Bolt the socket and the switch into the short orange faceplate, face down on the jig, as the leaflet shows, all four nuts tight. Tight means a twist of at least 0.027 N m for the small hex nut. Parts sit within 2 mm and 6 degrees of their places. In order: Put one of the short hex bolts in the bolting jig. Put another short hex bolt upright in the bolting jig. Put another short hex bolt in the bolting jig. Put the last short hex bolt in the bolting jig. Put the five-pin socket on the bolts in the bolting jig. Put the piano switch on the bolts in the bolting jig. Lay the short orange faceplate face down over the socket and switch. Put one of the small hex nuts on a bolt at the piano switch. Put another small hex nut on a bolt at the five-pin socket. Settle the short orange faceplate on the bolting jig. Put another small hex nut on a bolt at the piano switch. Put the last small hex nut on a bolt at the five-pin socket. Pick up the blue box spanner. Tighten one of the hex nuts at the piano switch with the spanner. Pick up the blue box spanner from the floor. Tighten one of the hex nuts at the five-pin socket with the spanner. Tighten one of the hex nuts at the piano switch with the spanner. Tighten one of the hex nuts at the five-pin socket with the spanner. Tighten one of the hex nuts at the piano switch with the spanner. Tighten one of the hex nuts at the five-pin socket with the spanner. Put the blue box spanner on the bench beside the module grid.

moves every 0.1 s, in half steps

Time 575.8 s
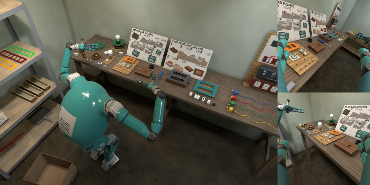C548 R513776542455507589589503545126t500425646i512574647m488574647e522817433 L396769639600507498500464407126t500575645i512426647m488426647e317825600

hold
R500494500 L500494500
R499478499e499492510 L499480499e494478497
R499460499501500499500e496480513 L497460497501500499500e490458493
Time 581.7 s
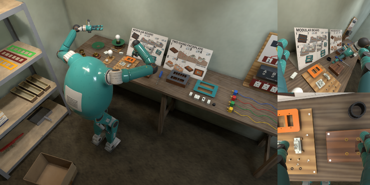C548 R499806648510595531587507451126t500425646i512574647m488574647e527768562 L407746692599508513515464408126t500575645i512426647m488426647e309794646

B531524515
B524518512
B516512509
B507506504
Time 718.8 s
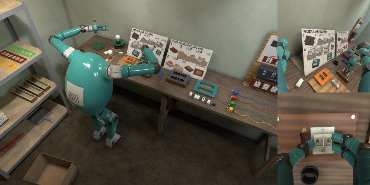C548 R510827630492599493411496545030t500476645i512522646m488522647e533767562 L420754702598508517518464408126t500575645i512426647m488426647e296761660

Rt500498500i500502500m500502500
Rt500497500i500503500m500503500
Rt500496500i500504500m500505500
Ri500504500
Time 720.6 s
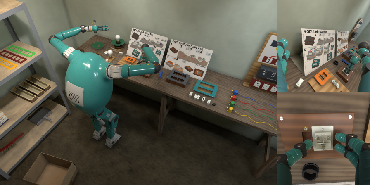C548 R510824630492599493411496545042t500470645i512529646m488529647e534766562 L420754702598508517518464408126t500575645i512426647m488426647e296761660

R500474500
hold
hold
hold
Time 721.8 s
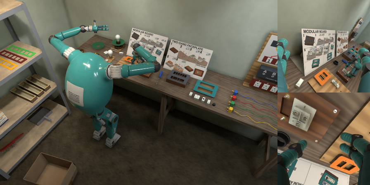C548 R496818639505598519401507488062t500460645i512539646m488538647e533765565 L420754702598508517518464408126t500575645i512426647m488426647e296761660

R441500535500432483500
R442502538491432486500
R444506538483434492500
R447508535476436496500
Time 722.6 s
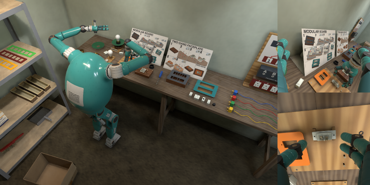C548 R474823653500600501451501413062t500460645i512539646m488538647e518766592 L420754702598508517518464408126t500575645i512426647m488426647e296761660

R496516502
hold
hold
hold
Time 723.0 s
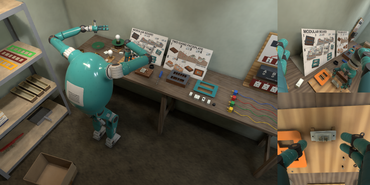C548 R473825653500600500453500412062t500460645i512539646m488538647e517767593 L420754702598508517518464408126t500575645i512426647m488426647e296761660

R500514500
R499526499
R499530499500498500500
R500524500
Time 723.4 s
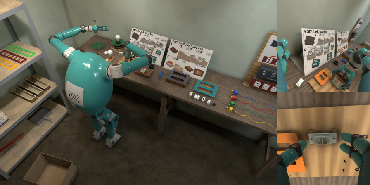C548 R473829653500600500453500412062t500460645i512539646m488538647e517770592 L420754702598508517518464408126t500575645i512426647m488426647e296761660

R500522500
R500522500
R500514500
hold
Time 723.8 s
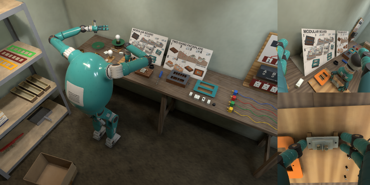C548 R473833653500600500453500412062t500460645i512539646m488539647e517772592 L420754702598508517518464408126t500575645i512426647m488426647e296761660

hold
Rt500505500i500495500m500495500
hold
Rt500505500i500495500
Rt500499500i500495500m500495500
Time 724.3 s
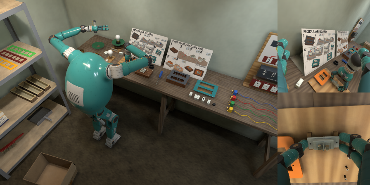C548 R473833653500600500453500412056t500463646i512536646m488536647e517772592 L420754702598508517518464408126t500575645i512426647m488426647e296761660

Rt500499500i500501500m500495500
Ri500501500m500495500
R500500500m500495500
R500494500t500502500i500498500m500498500
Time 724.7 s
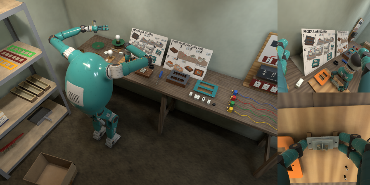C548 R473833653500600500453500412057t500461646i512536646m488534647e517772592 L420754702598508517518464408126t500575645i512426647m488426647e296761660

R501484501t500506499i500495499m500497499
R500472500t500508499i500494499m500496499
R500468500
R500466500t500507499i500495500m500494499
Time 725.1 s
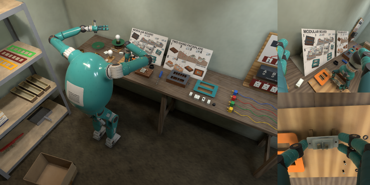C548 R473828653500600500453500412054t500463645i512534646m488534647e517769592 L420754702598508517518464408126t500575645i512426647m488426647e296761660

R500474500t500507499
R500486500
hold
hold
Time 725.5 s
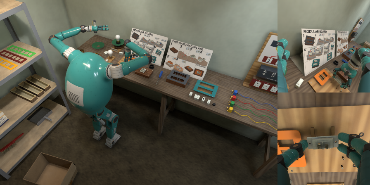C548 R473824653500600500453500412054t500463645i512534647m488533647e518768593 L420754702598508517518464408126t500575645i512426647m488426647e296761660

hold
R501488499
R507478496
R532476481
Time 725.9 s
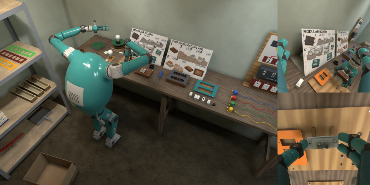C548 R474821652500600500453500412054t500463645i512534647m488533647e518766592 L420754702598508517518464408126t500575645i512426647m488426647e296761660

R560482463
R579490451500502500500e546482434
R585496448e546482425
R586500447e541486423
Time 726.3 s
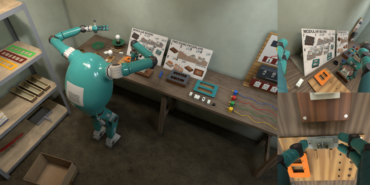C548 R491819642500600500453500412054t500463645i512534647m488533647e527763579 L420754702598508517518464408126t500575645i512426647m488426647e296762660

R588500448
R589500447497502500500
R586502447
R578512453
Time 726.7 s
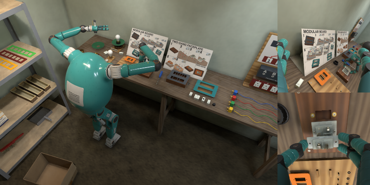C548 R508819631500600500452500412054t500463645i512534647m488533647e534760561 L420754702598508517518464408126t500575645i512426647m488426647e296761660

R564524462
R538530478
R515528493
R503518500
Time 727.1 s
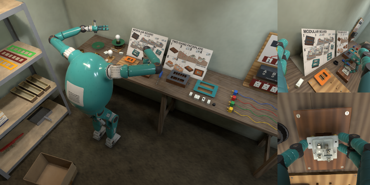C548 R518826626500600499452499412054t500463645i512534647m488533647e536761554 L420754702598508517518464408126t500575645i512426647m488426647e296761660

hold
hold
hold
R499504499
R500506497501502499500
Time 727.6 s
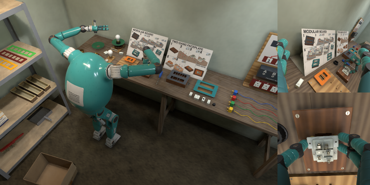C548 R517827626500600500452500413054t500463645i512534647m488533647e536762554 L420754702598508517518464408126t500575645i512426647m488426647e296761660

R500506497
hold
hold
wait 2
R500498500500500503500
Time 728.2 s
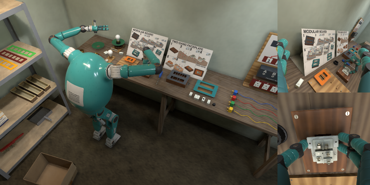C548 R517827626500600500451500413054t500463645i512534647m488533647e536762553 L420754702598508517518464408126t500575645i512426647m488426647e296761660

hold
R500500500
hold
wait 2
R500500500499500499500
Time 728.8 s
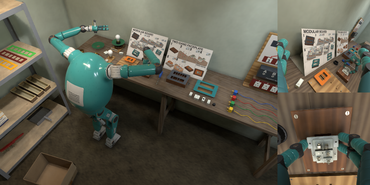C548 R517827626499600500451500413054t500463645i512534647m488533647e536762553 L420754702598508517518464408126t500575645i512426647m488426647e296761660

hold
hold
hold
R499500499501500499500
hold
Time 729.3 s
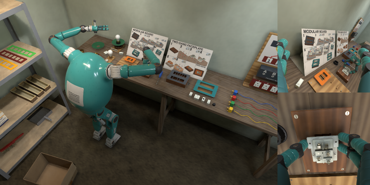C548 R517827626500600500451500413054t500463645i512534647m488533647e536762554 L420754702598508517518464408126t500575645i512426647m488426647e296761660

hold
hold
hold
R501500501500500503500
hold
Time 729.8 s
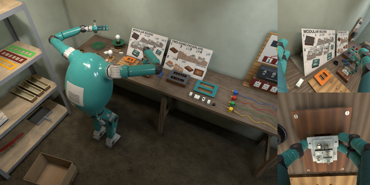C548 R517827626500600500451500413054t500463645i512534647m488533647e536762553 L420754702598508517518464408126t500575645i512426647m488426647e296761660

hold
hold
R500500497
R500502497
hold
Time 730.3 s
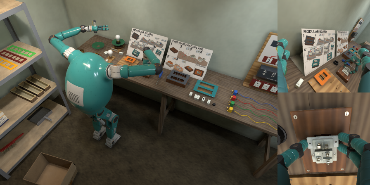C548 R517827625499600500451500413054t500463645i512534647m488533647e536762553 L420754702598508517518464408126t500575645i512426647m488426647e296761660

hold
hold
R500500503
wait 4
R500500500497500500500
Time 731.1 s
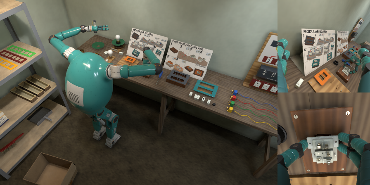C548 R517827626499600500451500413054t500463645i512534647m488533647e536762553 L420754702598508517518464408126t500575645i512426647m488426647e296761660

hold
hold
hold
R500500500501500499500
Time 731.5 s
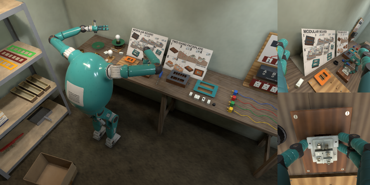C548 R517827626499600499451499413054t500463645i512534647m488533647e536762554 L420754702598508517518464408126t500575645i512426647m488426647e296761660

hold
R500500500503500500500
hold
hold
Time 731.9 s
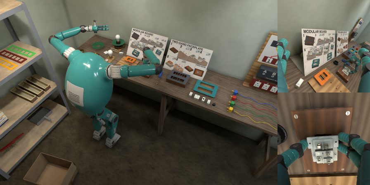C548 R517827626500600500451500413054t500463645i512534647m488533647e536762553 L420754702598508517518464408126t500575645i512426647m488426647e296761660

hold
R500500500499500501500
hold
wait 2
R500500497
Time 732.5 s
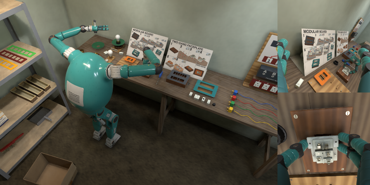C548 R517827626499600500451499413054t500463645i512534647m488533647e536762553 L420754702598508517518464408126t500575645i512426647m488426647e296761660

R500500497499500501500
hold
hold
hold
R501500501
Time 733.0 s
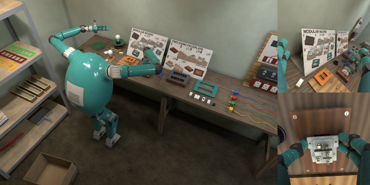C548 R517827625498600499451499413054t500463645i512534647m488533647e536762553 L420754702598508517518464408126t500575645i512426647m488426647e296761660

hold
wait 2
R499502501i500494498
hold
R499502499
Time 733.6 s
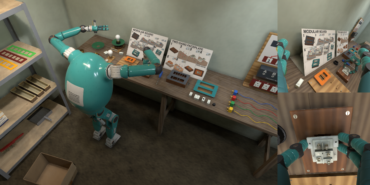C548 R517827626498600499451499413054t500463645i512533646m488533647e536762554 L420754702598508517518464408126t500575645i512426647m488426647e296761660

R499502499
R500504500
hold
R500504500
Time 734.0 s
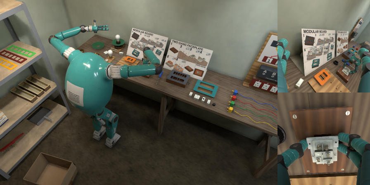C548 R517828626498600499451499413054t500463645i512533646m488533646e536762554 L420754702598508517518464408126t500575645i512426647m488426647e296761660

hold
hold
R501500499
R501498499
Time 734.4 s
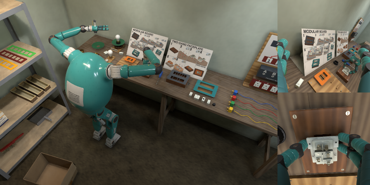C548 R517828626498600499451499413054t500463645i512533645m488533646e536762554 L420754702598508517518464408126t500575645i512426647m488426647e296761660

hold
hold
hold
hold
R500502500
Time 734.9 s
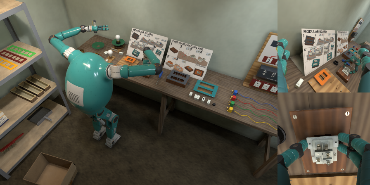C548 R517828626498600499451499413054t500463645i512533645m488533646e536762553 L420754702598508517518464408126t500575645i512426647m488426647e296761660

R500504500
R499504499
hold
hold
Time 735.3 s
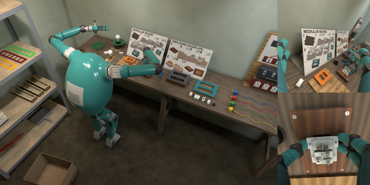C548 R517828625498600499451499413054t500462645i512533645m488533646e536762553 L420754702598508517518464408126t500575645i512426647m488426647e296761660

hold
R501500499
R501498499
Ri500495500m500495500
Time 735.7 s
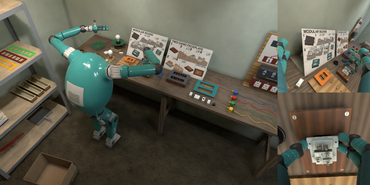C548 R517828625498600499451499413054t500462645i512533645m488533646e536762553 L420754702598508517518464408126t500575645i512426647m488426647e296761660

hold
hold
hold
R501500501
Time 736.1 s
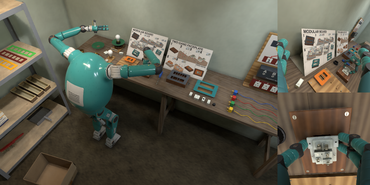C548 R517827625498600499451499413054t500463645i512533646m488533647e536762553 L420754702598508517518464408126t500575645i512426647m488426647e296761660

hold
hold
R499500501
hold
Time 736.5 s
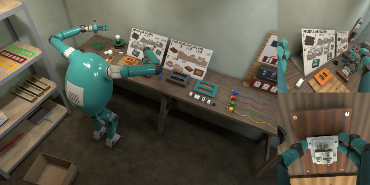C548 R518827625498600499451498413054t500463645i512533646m488533647e536762553 L420754702598508517518464408126t500575645i512426647m488426647e296761660

hold
hold
R500502500
hold
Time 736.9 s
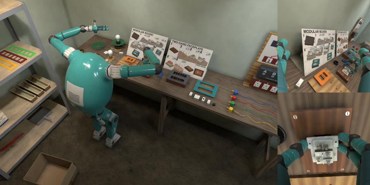C548 R517827626498600499451499413054t500463645i512533646m488533647e536762554 L420754702598508517518464408126t500575645i512426647m488426647e296761660

hold
hold
R500502500
hold
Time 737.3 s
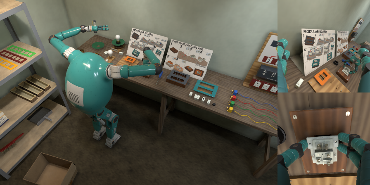C548 R517828626498600499451499413054t500463645i512534646m488533647e536763554 L420754702598508517518464408126t500575645i512426647m488426647e296761660

hold
hold
R499502499
hold
hold
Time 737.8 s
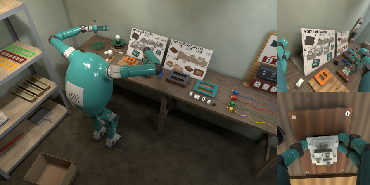C548 R517828625498600499451499413054t500463645i512534646m488533647e536763553 L420754702598508517518464408126t500575645i512426647m488426647e296761660

hold
R501502501
hold
R500502500
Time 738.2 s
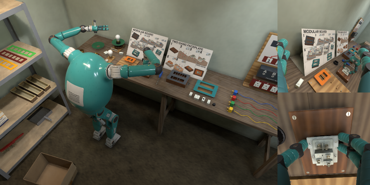C548 R517829626498600499451499413054t500463645i512534646m488533647e536763554 L420754702598508517518464408126t500575645i512426647m488426647e296761660

hold
hold
Rt500505499i500496500m500496499
Rt500502500i500499500m500499500
Rt500499500i500501500m500501500
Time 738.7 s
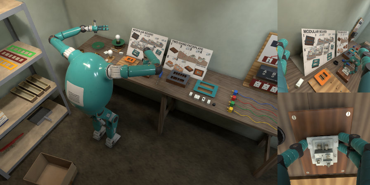C548 R517829625498600499451499413055t500462645i512534646m488534647e536763554 L420754702598508517518464408126t500575645i512426647m488426647e296761660

Rt500498500i500502500m500502500
Rt500497500i500503500m500504500
Rt500496500i500504500m500504500
Rt500498500i500504500m500505500
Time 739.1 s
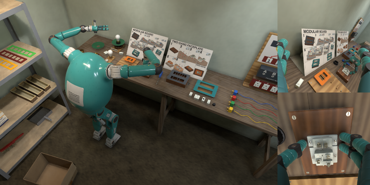C548 R517829625498600499451499413062t500459645i512537646m488537647e536763553 L420754702598508517518464408126t500575645i512426647m488426647e296761660

hold
Ri500502500
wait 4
R500496500
R500490500
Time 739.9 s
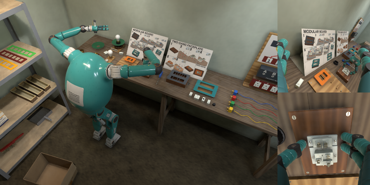C548 R517828625498600499451498413065t500458645i512539646m488540647e536763553 L420754702598508517518464408126t500575645i512426647m488426647e296761660

R500482500
R500476500
R500472500e500480500
R500470500
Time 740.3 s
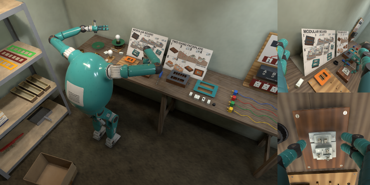C548 R517824625498600499451499413065t500458645i512539646m488540647e536760553 L420754702598508517518464408126t500575645i512426647m488426647e296761660

R500480500
hold
hold
hold
R493496507504508498500
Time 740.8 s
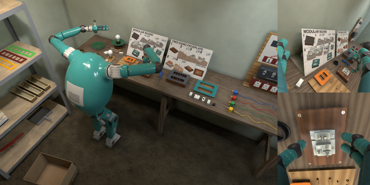C548 R517821625498600499451499413065t500458645i512539646m488540647e536759553 L420754702598508517518464408126t500575645i512426647m488426647e296761660

R485492519508516497500t500496500i500505500m500504500
R468490539514532497500t500488500i500513500m500513500
R452492556520550497500t500480500i500521500m500521500
R442494567525560497500t500479500i500520500m500522499
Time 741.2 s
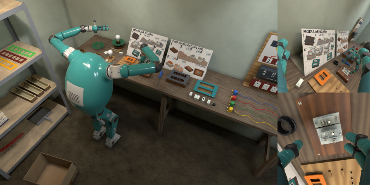C548 R511819633502600509432508427086t500448646i512551647m488551647e535760558 L420754702598508517518464408126t500575645i512426647m488426647e296761660

R437496572528564499500t500485500i500516500m500516499
R435496577526566505500t500491500
R434496578520568511500
R434500581507568515500
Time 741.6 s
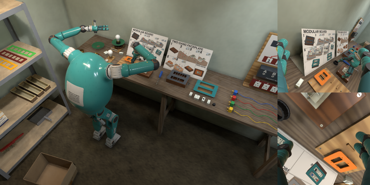C548 R497818650508597524406515471117t500432646i512566647m488566647e530765572 L420754702598508517518464408126t500575645i512426647m488426647e296761660

R436502585496568518500
R438504582486568520500
R441506579482566519500
R442510575479562516500
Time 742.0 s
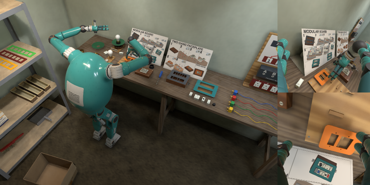C548 R483819668504599512402502521118t500431646i512567647m488567647e515769595 L420754702598508517518464408126t500575645i512426647m488426647e296761660

R448514566479554513500
R467520543487536507500
R486522520494518503500
R499516507
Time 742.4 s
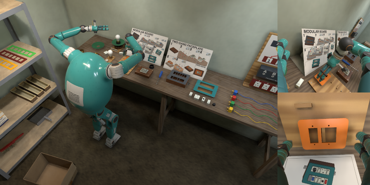C548 R475823677500600500412500547118t500431646i512567647m488567647e501770607 L419754702598508517518464408126t500575645i512426647m488426647e296761660

hold
R500500500501500499500
hold
hold
